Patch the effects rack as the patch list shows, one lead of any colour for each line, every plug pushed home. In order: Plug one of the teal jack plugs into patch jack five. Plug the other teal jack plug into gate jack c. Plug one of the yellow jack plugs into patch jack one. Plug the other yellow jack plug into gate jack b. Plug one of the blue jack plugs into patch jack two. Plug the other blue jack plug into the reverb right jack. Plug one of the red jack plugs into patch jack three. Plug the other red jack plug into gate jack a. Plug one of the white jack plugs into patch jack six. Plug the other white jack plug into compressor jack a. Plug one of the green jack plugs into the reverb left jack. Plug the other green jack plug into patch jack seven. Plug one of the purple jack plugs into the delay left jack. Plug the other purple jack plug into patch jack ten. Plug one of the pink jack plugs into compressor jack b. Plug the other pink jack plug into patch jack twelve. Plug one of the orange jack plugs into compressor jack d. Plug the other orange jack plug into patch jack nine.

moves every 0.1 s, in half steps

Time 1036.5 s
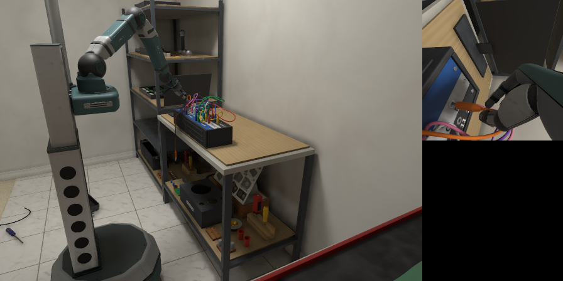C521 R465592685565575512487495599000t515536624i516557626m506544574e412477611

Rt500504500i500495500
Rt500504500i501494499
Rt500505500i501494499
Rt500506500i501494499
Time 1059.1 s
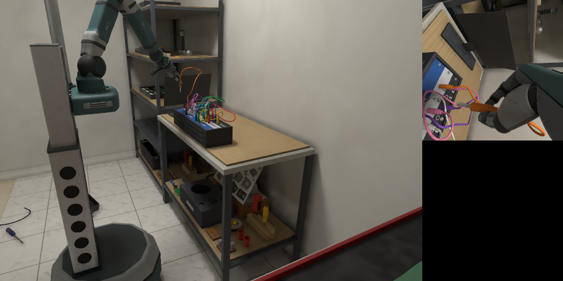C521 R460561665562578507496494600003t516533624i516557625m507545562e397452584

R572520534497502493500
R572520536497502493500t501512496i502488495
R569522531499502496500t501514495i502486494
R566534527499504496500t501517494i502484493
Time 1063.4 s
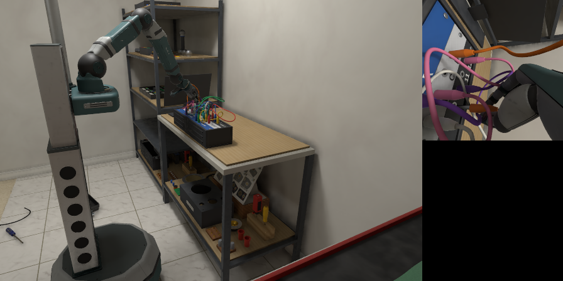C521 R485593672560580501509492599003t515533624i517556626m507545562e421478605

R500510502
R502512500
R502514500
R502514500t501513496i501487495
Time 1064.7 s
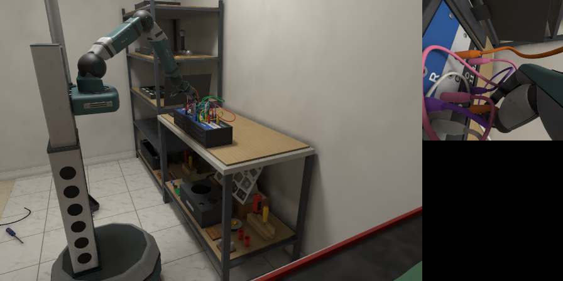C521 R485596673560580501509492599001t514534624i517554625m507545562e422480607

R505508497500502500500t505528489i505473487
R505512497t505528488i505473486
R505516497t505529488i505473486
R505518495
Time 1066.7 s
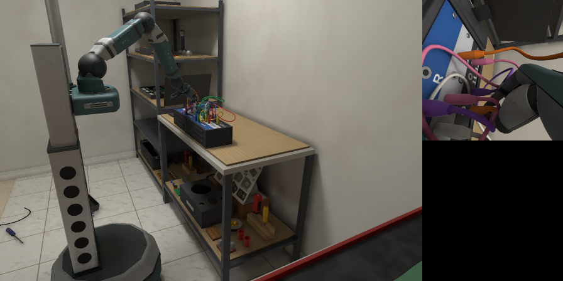C521 R484598674560580502508491599000t510534624i517553625m507545563e422482608

R503500497t505498500i499508500m500499507
Rt505497500i499511500m500499509
R502500498t505498501i498511501
R504500499t506500500i499512501m499499505
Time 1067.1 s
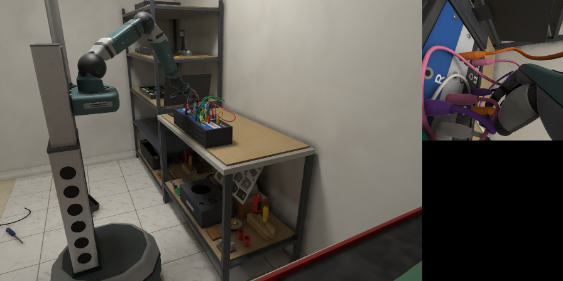C521 R484599673560580502509491599006t513529624i516556624m507544573e422482608

Ri498513502m499500503
R504496501t505502500i498513502m500500501
R504484501t504503500i498514502
R504470501t502502500i499510502
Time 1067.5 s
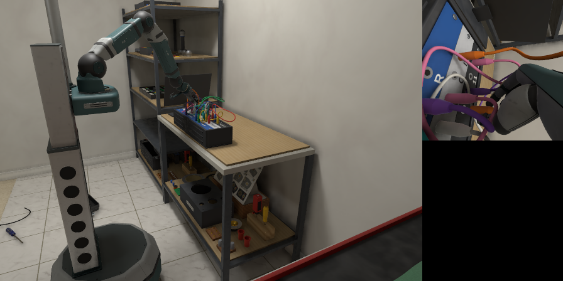C521 R484597673560580502509492599007t517530624i516560624m506544575e422481607

R503460497500502502500t500506498i500501500m500500498
R502462490497504505500t499509497i501492498m500500497
R503476488t499514496i502484496m500500497
R504492493t500514496i502484495m500500497
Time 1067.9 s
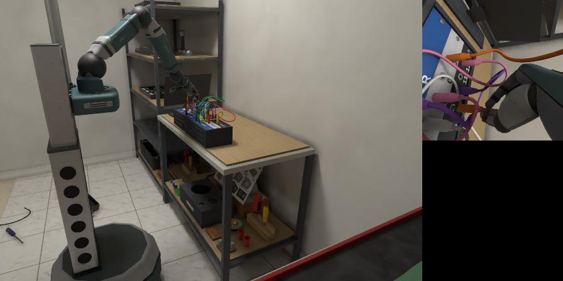C521 R484591672558582500510493599000t516539622i516555623m507544572e420476605

R503500497t499493502i499506502m500500502
Rt499497501i500502501m500500501
Rt499497501i499502501m499500500
R500500500t499495501i499504501m500500502
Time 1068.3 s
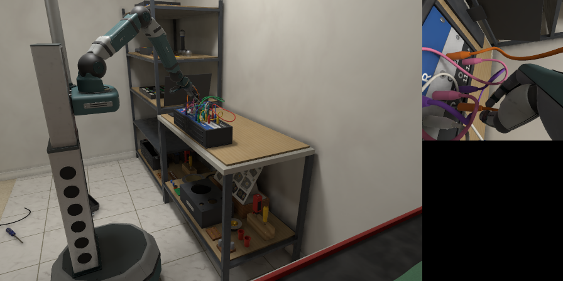C521 R484591672558582500510493599001t515535623i516558625m506544572e420476604

R498500502t500500501i500500501m500500502
Rt500503501i500497501
R500500500
R502506500t500505500i501494500
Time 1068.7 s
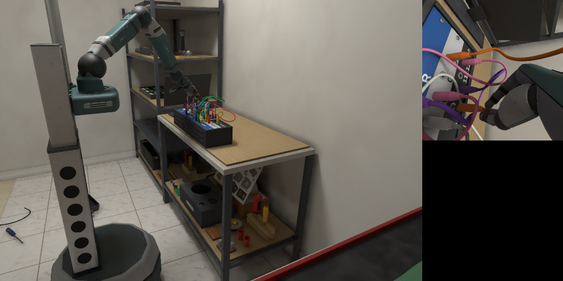C521 R484591672558582500510493599000t515537624i516556626m506544574e420476604

R502512500t500505500i501494499
R500516500t500505500i501493499
R502518498t500505500i500498500
R503520497t500506500
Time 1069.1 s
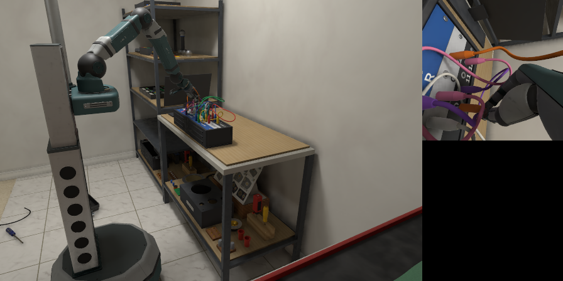C521 R484593672558581500510493599000t514539625i516555627m506544574e421478605

R503522497t502510497i502489497m500500499
R503526497t502509497i502488496m500500498
R505530497i502487496
R505532497m500500498
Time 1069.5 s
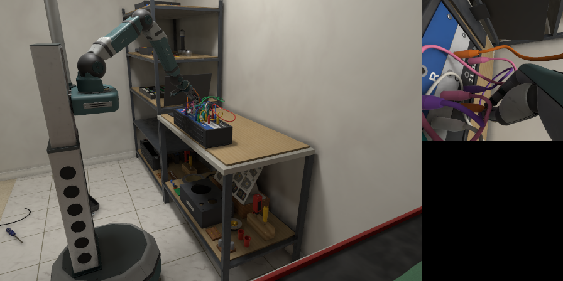C521 R484596672559581500510492599000t514540625i516556627m506544573e422479606

R505530497
R503530497
hold
hold
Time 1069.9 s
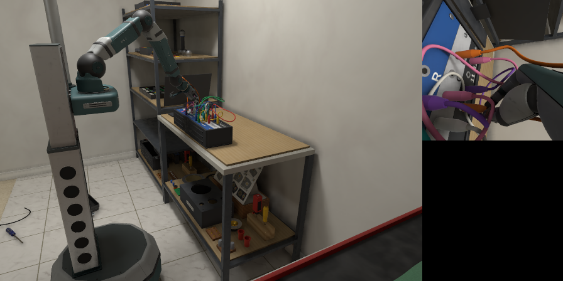C521 R484596672559581501510492599000t511541624i516557627m506544572e422480607

Rt505511497i503485495m500500499
Ri503484495m500500498
R505530497t505512496i503482494
R505534497t505513496i503481494
R505534497t505514495i503480493m500500499
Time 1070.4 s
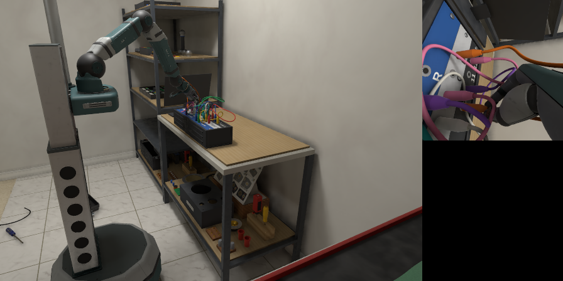C521 R484597672559581501510492599000t510541624i516557627m506544570e422481607

R505534497t506515495i504479492
hold
R505532497497502503500t507518494i504478492m500500499
Rt507519493i504477491
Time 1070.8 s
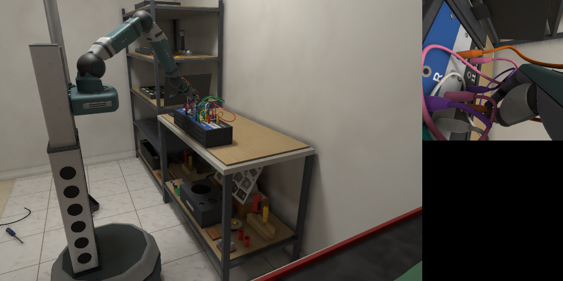C521 R484597672559581501510491599000t509541624i516556627m506544569e423481607

hold
R505524497t508521492i505475490m500500499
R502516498i505473489
R502508500t508522491i505472488m500500499
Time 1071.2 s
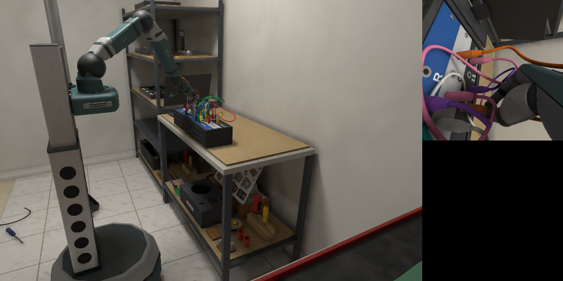C521 R484597672558581501511492599000t509542624i516556627m507544568e422481607

R502500500498500502500
R502498500t507517494i504477491m500500499
hold
Rt507518493i504475490
R500502498t506519492
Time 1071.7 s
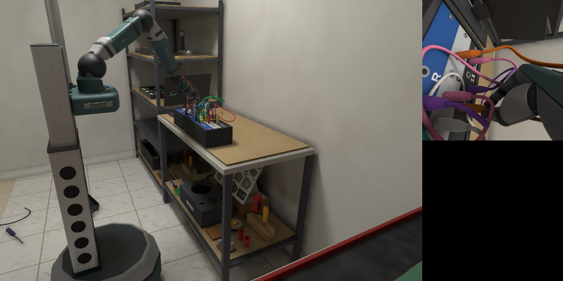C521 R484596672558581500510492599000t511542624i517556627m507544567e422480606

Rt506520492i503474489
Rt506515495i503479492m500500501
Rt505502498i500492496m500500504
Rt505492500i499505499m500500506
Rt505490501i499507499m500500506
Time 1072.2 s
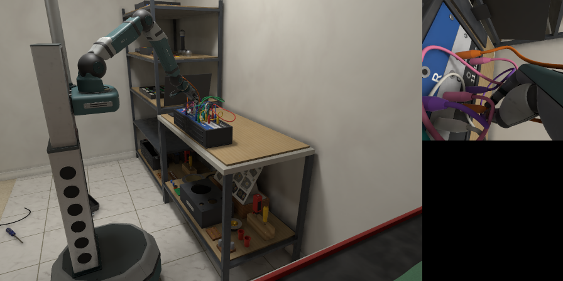C521 R484596672558581500510492599000t511541624i516556627m507544569e422480606

Rt505490501i499506499m500499503
Ri500505499m500500502
Rt502496500i500503499
hold
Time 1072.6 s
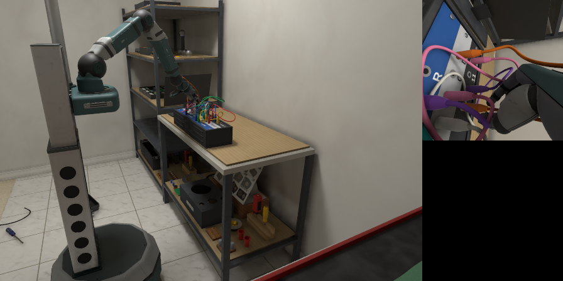C521 R484597672558582500511493599007t516531624i516562625m507544574e422480606

Rt500504499i500499499
R500502500504504501500t500514496i501489497m500500498
R502504500511508505500t501525491i503478492m500500497
R502508500513510505500t504532485i506471486m500500497
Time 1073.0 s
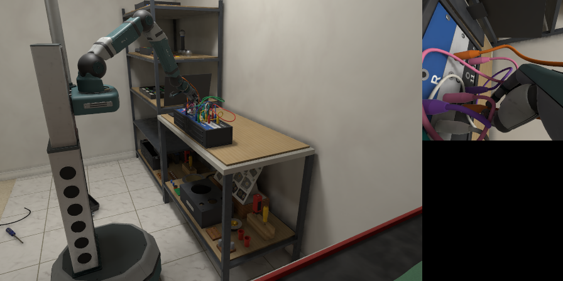C521 R484597672556583502514488598000t515538622i516556623m507544572e422480606

R502512498t503525489i504478490m500500497
R502516498t503518493i503485494m500500497
R502520498t502514495i502488496m500500497
Rt502511497i501490497m500500497
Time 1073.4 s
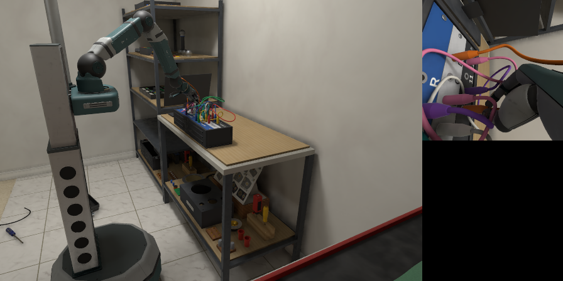C521 R484597672556583503516485598000t513540622i517557624m507544569e423481607

Rt502507498i500493498m500500497
Rt503504500i500496499m500500497
R504516499t503502500i500498499m500500497
Rt504500501i500499500
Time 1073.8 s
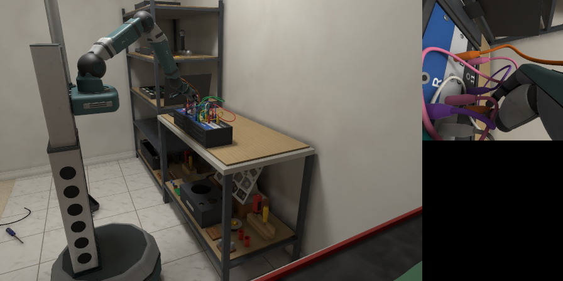C521 R484598672556583503516486598000t511538623i516558624m507544565e423481607

Rt504500500i500500501
Ri500500501m500500502
Rt504501500m500500503
Rm499500504
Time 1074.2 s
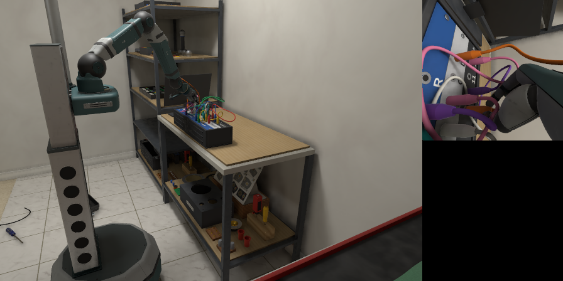C521 R484598672556583503516486598001t512535623i516559625m507544567e423482607

R504504499t503501501i500501500m499500504
R505494497
R505488497t502501500m500500502
R505490497t502499500i500502500m500500502
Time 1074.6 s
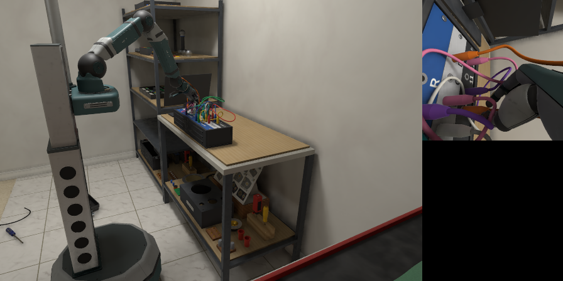C521 R484597672556583503516486598002t514535624i516560625m506544570e422481607

Rt501496500i499504500m500500502
Rt501495500i499504500m500500502
Rt501495500i499504500m500500502
Ri500503500m500500502
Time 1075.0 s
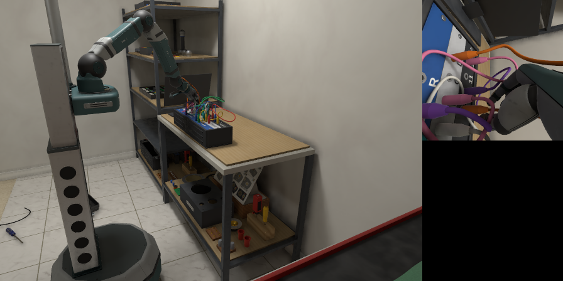C521 R484597672556583503516486598008t514530624i515563625m506544572e422480606

Rt502497500i500503500m500500502
hold
Ri499502501
Rt500502500i500499500
Rt500509498i501493498m500500498
R500502498t501515496i502486496m500500497
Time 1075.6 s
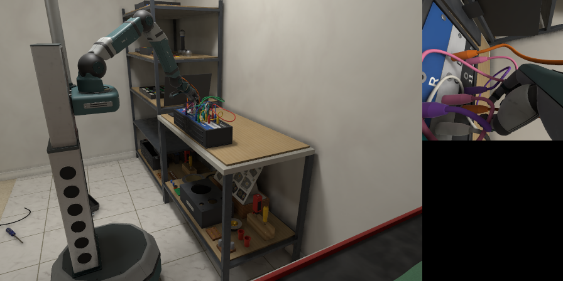C521 R484597672556583503516486598010t516529624i515565625m506544574e422480606

R503508497500502500500t501512497i502489497m500500497
R503512495t501506499i501495499m500500497
R503516495t500498501i499502501m500500497
R503518495t500494502i499506502m500500497
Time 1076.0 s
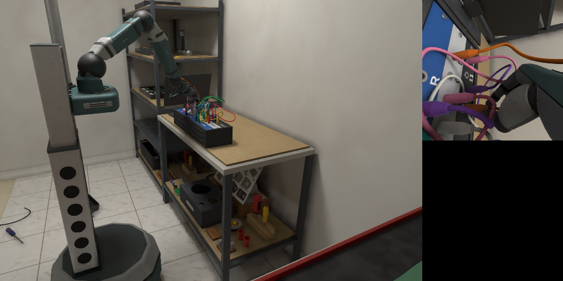C521 R484597672556583503516486598000t515538622i517558624m506544570e423481607

R503516497i499504501
Rm500500501
Rt501499501m500500503
hold
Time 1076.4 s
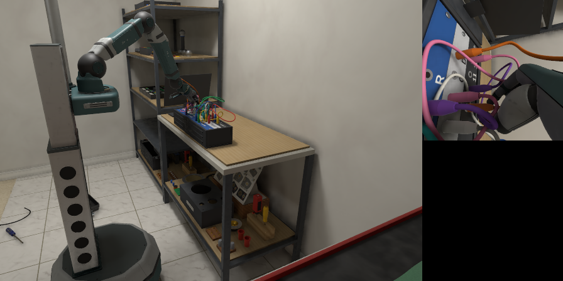C521 R484599671556583503516486598006t514532624i515563625m506544570e423482607

Ri500499500m500500502
R502502500500500500500t501504499i501495499
R502504502t501507498i501493498m500500498
R501504504t502519494i503482494m500500497
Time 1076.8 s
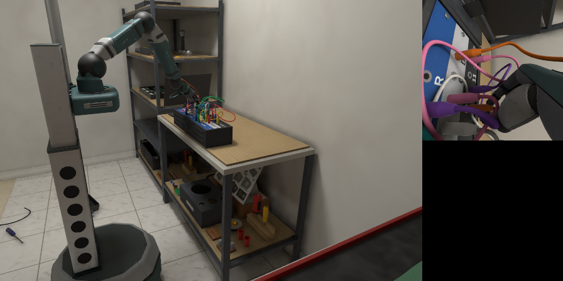C521 R484599672556583503516485598002t514535624i516560624m507544570e423482607

Rt505531485i506470485m500500497
Rt507540476i508462476m500500497
R500504498m500500497
Rt508539477i508463477m500500497
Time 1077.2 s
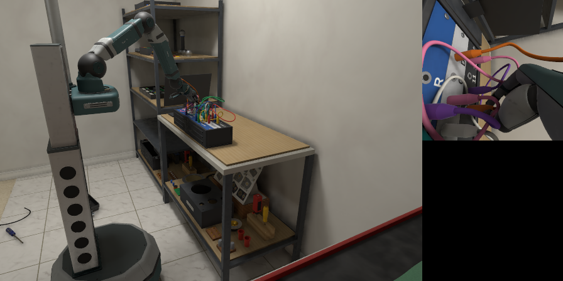C521 R484599672555583503516485598000t512538623i516558624m507544567e423482607

Rm500500497
Rt509539477i509462476m500500497
Rt509540476m500501498
hold
R502502498
R502498498
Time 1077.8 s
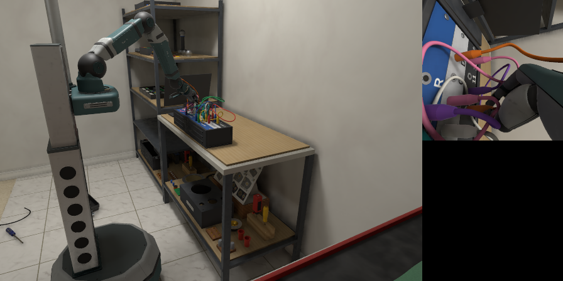C521 R484599672555583503516485598000t512538623i516557624m507545563e423482607

R500494498
R500490498
R500486500
R500484500
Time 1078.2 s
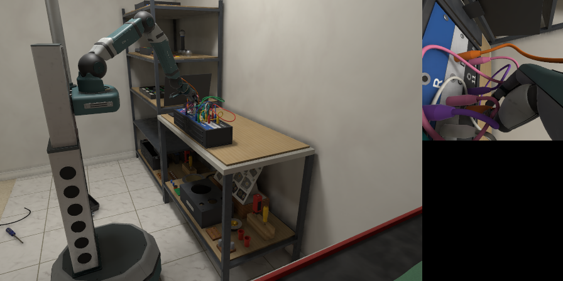C521 R484599672555583503516486598000t512538623i516557624m507545563e423481607

R500484498
Rt509542476i509462476m500500499
R500486498
hold
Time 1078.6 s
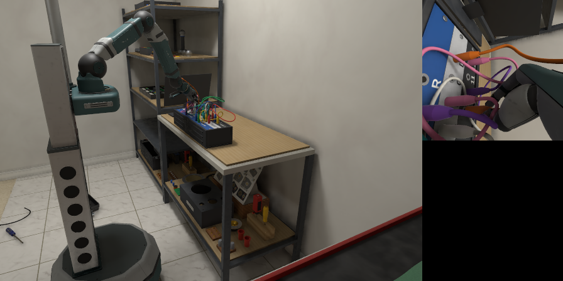C521 R484598672555583503516486598000t512538623i516556624m507545562e422481607

Rt510542475i509461474
R502488498500500498500
R502486498
R500482498
R500480498
R500478498
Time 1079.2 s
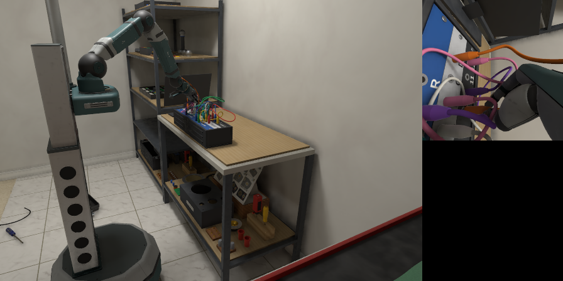C521 R484597672555583503516486598000t512538623i517555624m507545562e422480607

hold
R500482498500500498500
hold
hold
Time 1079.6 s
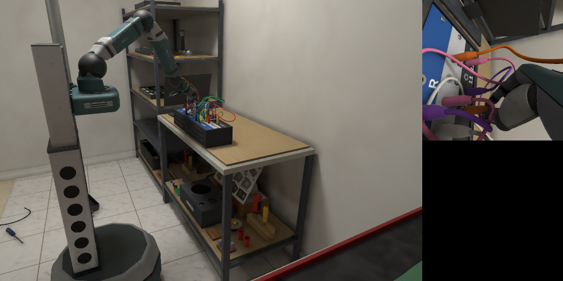C521 R484597672555583503516486598000t512538623i517555624m507545562e422480606

hold
R500492500
R500500500t509542476
R498500500t507532484i506471483m500500502
Rt504509497i501491496m500499504
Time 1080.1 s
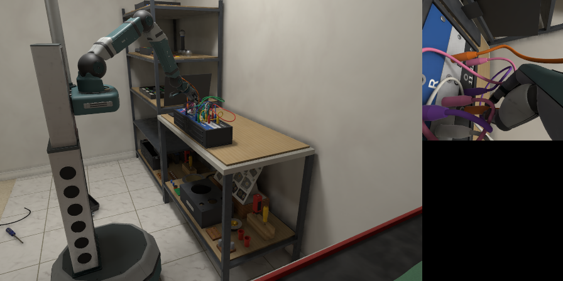C521 R484597672556583503516486598000t512538623i517556624m507545563e422480607

Rt504493501i499507501m499499510
Rt504491501i499509501m500499506
Rt504490501i499510501m500500504
Rt503492500i499508500m500500502
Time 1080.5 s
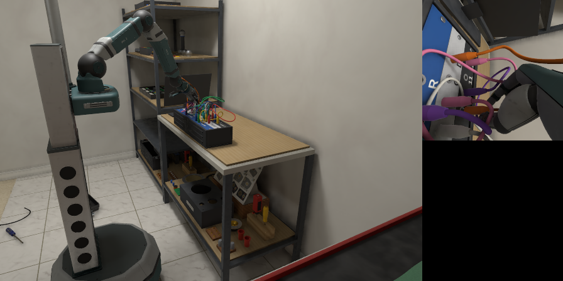C521 R484597672556583503516486598008t515531624i516563625m507543570e422480606

Rt502494500i499505500
Rm500500502
Rt500501500i500501500m500500503
Rt500512498i502491498m500500501
